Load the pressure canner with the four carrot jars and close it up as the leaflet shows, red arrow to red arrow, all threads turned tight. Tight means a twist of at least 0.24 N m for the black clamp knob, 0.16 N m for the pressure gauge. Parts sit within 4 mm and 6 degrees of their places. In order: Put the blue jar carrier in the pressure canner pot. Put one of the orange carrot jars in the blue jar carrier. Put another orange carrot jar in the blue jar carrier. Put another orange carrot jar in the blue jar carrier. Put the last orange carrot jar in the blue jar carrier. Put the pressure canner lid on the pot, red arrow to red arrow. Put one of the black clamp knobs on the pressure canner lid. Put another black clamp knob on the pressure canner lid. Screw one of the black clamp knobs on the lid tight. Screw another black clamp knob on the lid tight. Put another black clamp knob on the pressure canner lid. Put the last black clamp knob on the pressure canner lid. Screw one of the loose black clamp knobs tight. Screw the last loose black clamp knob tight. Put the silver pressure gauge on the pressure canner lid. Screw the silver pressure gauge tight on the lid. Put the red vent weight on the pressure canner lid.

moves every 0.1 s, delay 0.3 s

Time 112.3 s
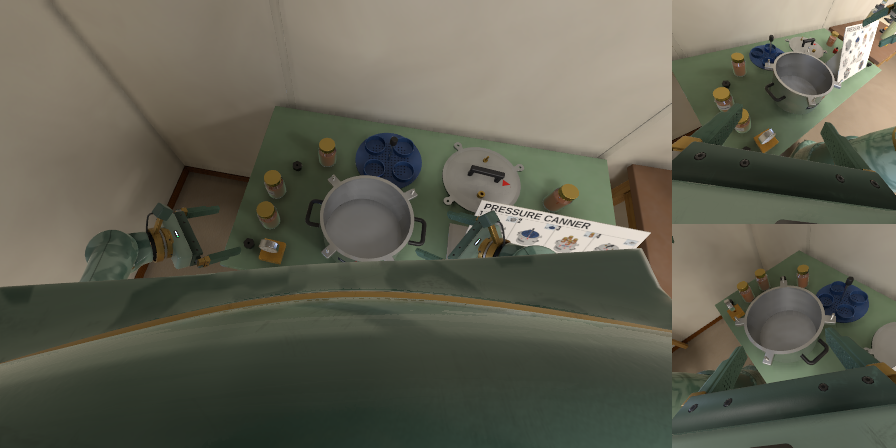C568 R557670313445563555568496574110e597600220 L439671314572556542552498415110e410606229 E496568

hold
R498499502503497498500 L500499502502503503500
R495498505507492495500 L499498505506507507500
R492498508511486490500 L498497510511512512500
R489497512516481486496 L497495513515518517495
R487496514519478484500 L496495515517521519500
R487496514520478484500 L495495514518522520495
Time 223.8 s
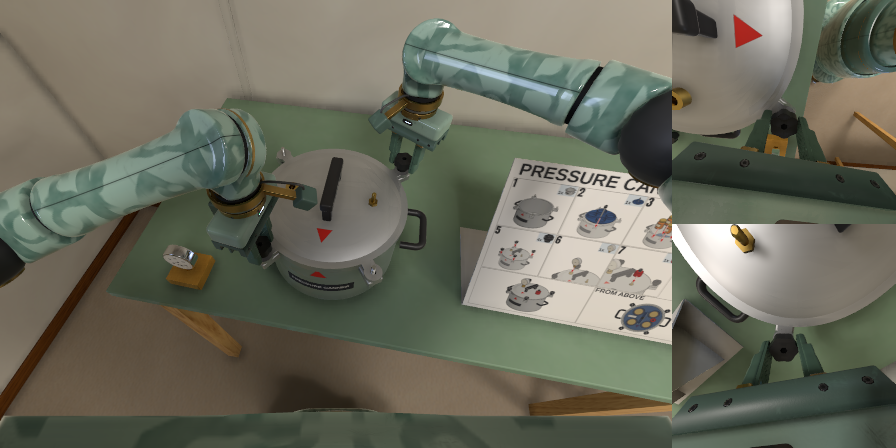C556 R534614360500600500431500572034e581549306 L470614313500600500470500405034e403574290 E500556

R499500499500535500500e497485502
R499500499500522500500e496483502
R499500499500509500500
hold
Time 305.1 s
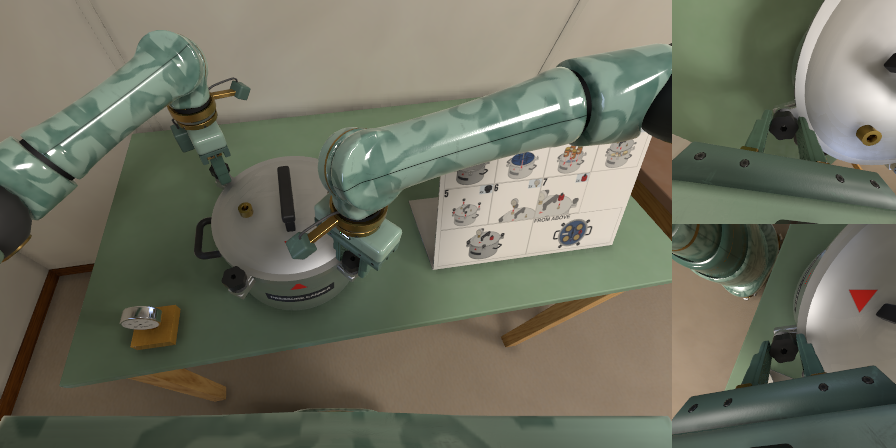C556 R507615307500600500428500569035e576538308 L445615356500600500545501411035e406568295 E500556

hold
R501499499
hold
R500500499
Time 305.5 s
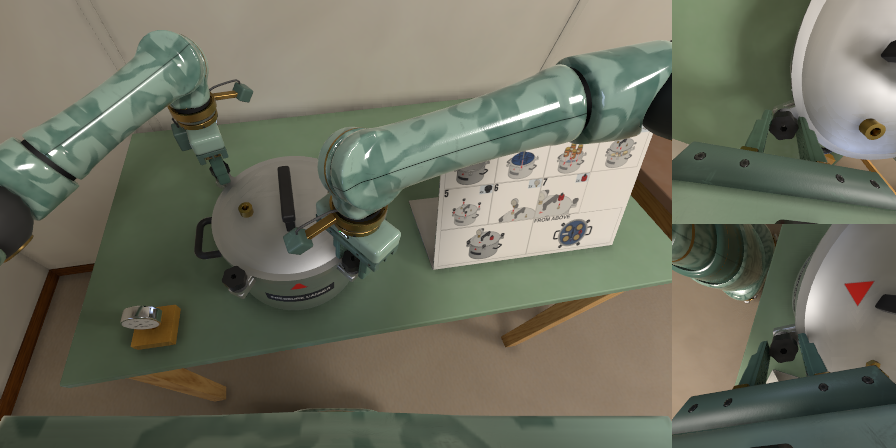C556 R507615307500600500430500572048e576537308 L445615356500600500541501409039e406568295 E500556

hold
R500501499 L500500499500499500500
R500501499500486500500 L500501499500486500500
R500500499500465500500 L500500499500465500500
R500499500500452500500 L500499500500451500500
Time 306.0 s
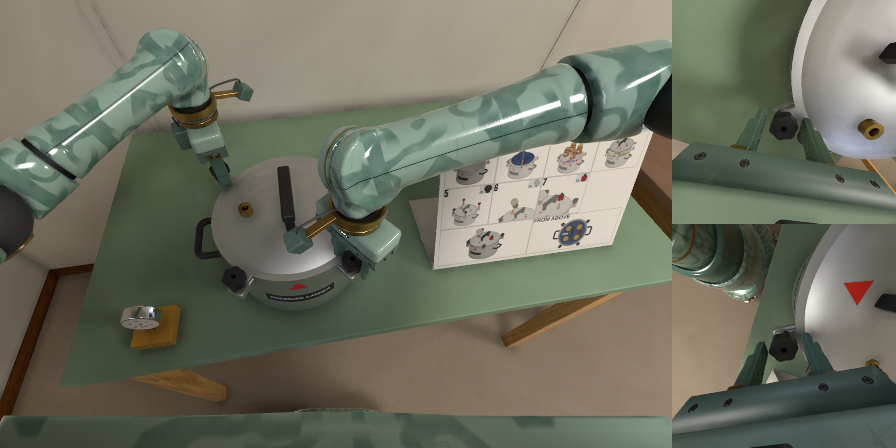C556 R507615307500600500430500572048e576537308 L445615356500600500541500409048e406568295 E500556

R500499500500448500500e504514499 L500499500501446500500
R500500500500447500500 L500499499501446500500
R500500499500447500500 L500500499500447499500
R500499499500447500500 L500499500500446499500
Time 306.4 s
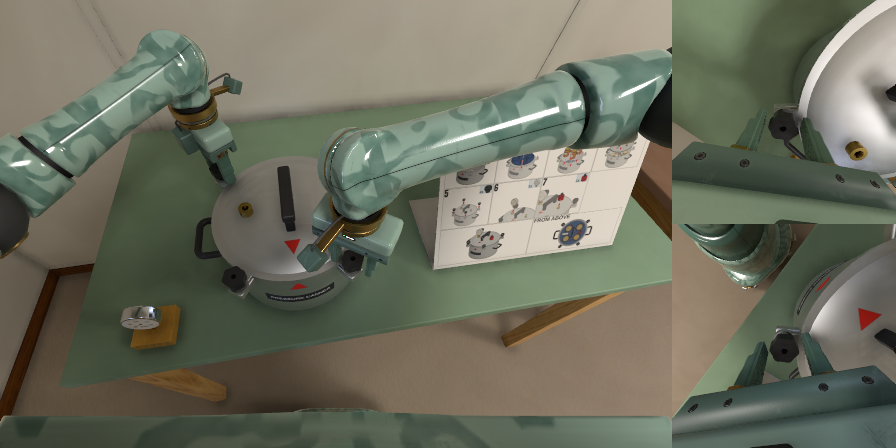C556 R507615307500600500407500536048e577540308 L445615356499600500576500435048e405567296 E500556

R500500499500448500500e502512498 L500499500500447500500
R500500500500447500500 L500499499500447500500
R501500500500447499500e502514497 L500499499500446500500
R500499500500447500500 L500500499500446500500
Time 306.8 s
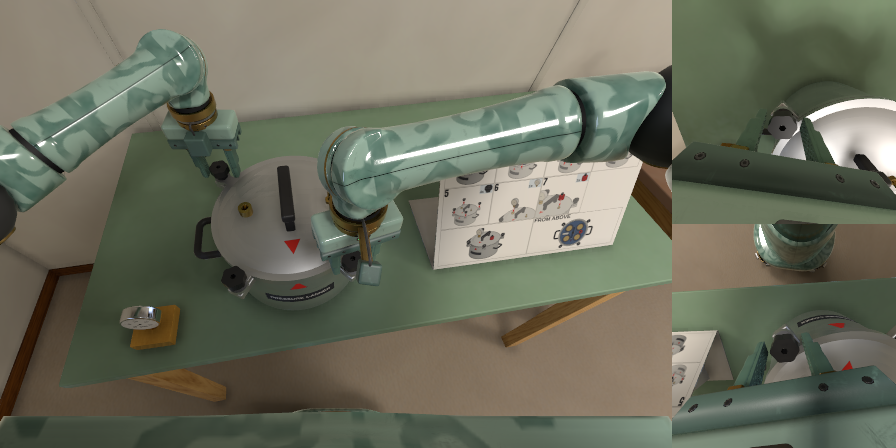C556 R507614307500600500409500459048e578545307 L445615356500600500600500510048e404564296 E500556

R500500499500448500500 L500500500501447500500
R500500499500448500500 L500499500501446500500
R500499500500448500500 L500499500500447499500
R500500500500448500500e501513497 L500499499500447499500
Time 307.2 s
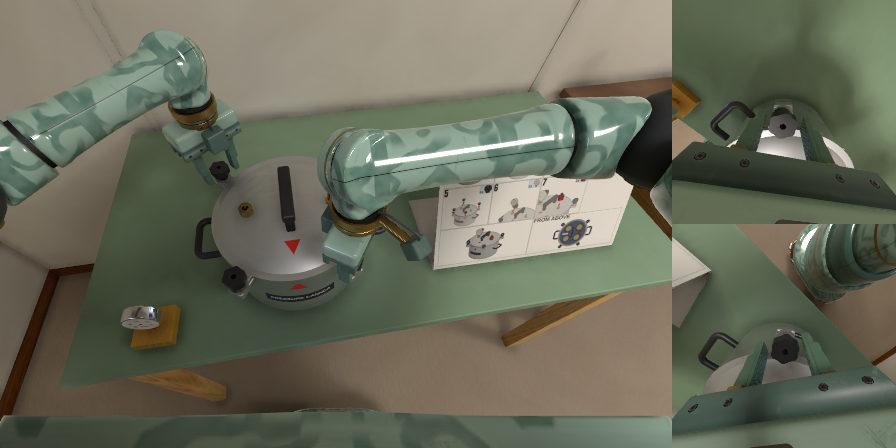C556 R507615307500600500465500406048e579551306 L445615356499600500562500578048e403561297 E500556

R500500499500447500500 L500499499500447500500
R500500499500447500500 L500500499500447500500
R500499499500447500500e500513496 L500499500500446499500
R500499500500448500500 L500499500500446499500
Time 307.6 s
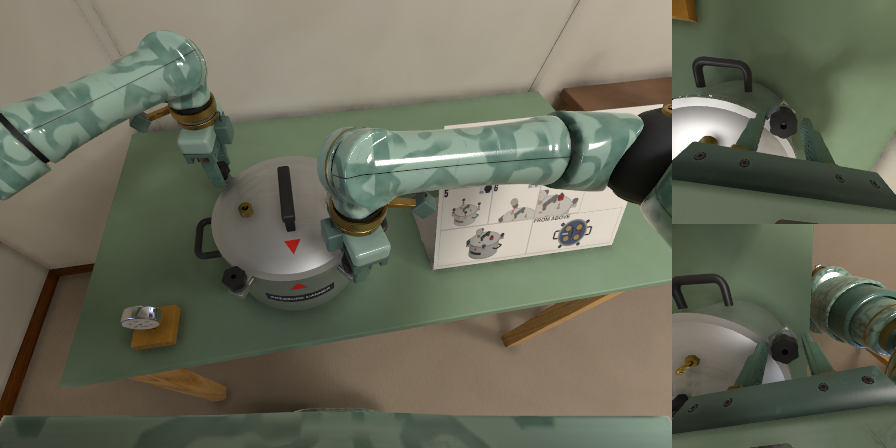C556 R507615307500600500542500409048e579556305 L445615356500600501487499599048e402559297 E500556

R500500499500448500500 L500499500500447500500
R500500499500447500500 L500499499500446500500
R500500500500447500500e499514495 L501500499500446500500
R500500500500447500500 L500499499501446500500
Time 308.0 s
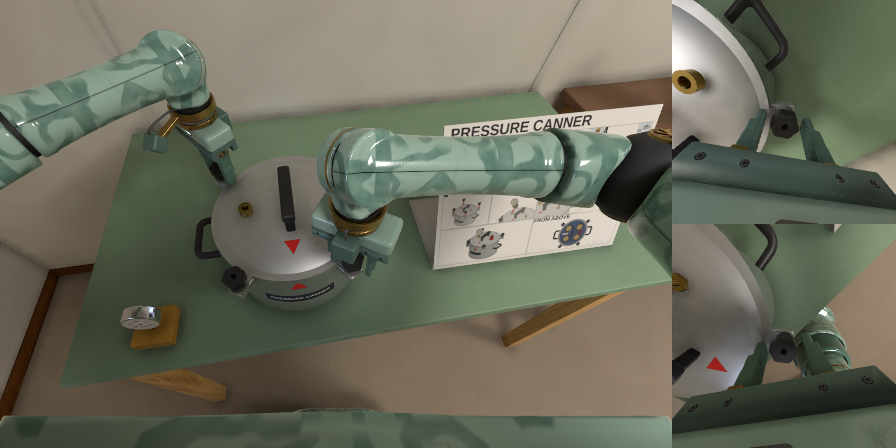C556 R507615307500600500594500466048e579561303 L445615356500600500420500560048e402556298 E500556

R500500499500447500500 L500499500501447499500
R500499499500446500500e498514495 L500499500500446499500
R500499499500447500500 L500500499500446499500
R500500500500448500500 L500500499500447500500
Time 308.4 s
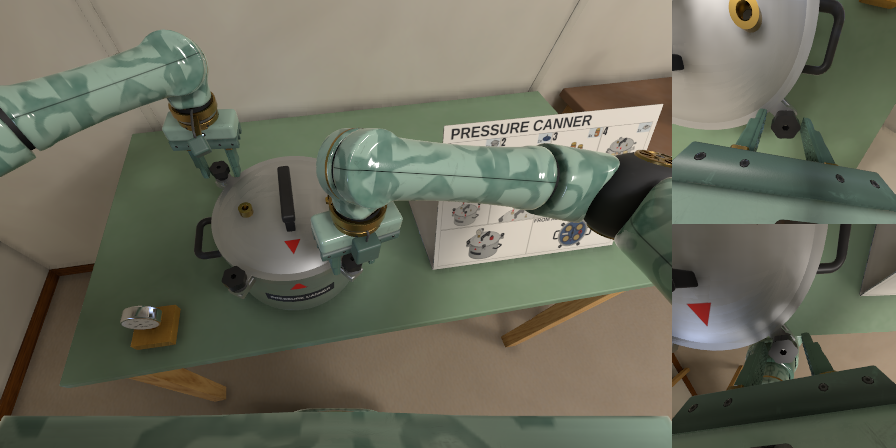C556 R507615307500600500591500542048e579567302 L445615356499600501401499484048e402553298 E500556

R500500500500448500500 L500499500500447500500
R500500499500461500500 L500499500500460500500
R500500499500482500500e499507496 L500499500500481500500
R500500500500496500500
